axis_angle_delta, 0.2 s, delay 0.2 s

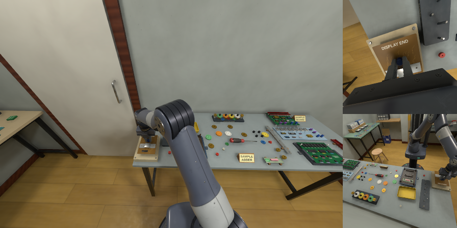R 501 318 876, 1 -1 -100, -1 -100 1, 17. Base. Camera 26 156 1504, 77 1 -64, 2 -100 0

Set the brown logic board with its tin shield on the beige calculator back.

position: 0.0 0.5 -2.0; rotation: 0.98 -0.01 0.21 0.3; gripper: 1.1
base: 0.0 0.0 0.0
